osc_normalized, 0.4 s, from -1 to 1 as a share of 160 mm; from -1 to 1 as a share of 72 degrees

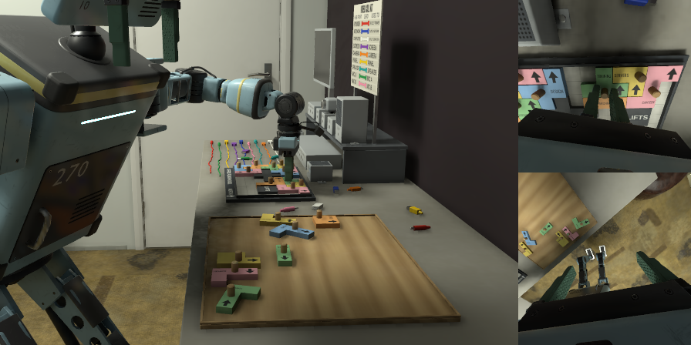R 411 -232 414, 0 0 -100, 0 -100 0, 110. L 337 608 38, 0 0 -100, 19 -98 0, 19. Base. Camera 832 -895 444, -35 90 -24, 93 36 0

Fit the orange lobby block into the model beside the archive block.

[0.000, 0.000, 0.000, 0.000, 0.000, 0.000, -1.00, 0.086, -0.148, 0.302, 0.000, 0.000, 0.000, 0.46, 0.000, 0.000, 0.000]
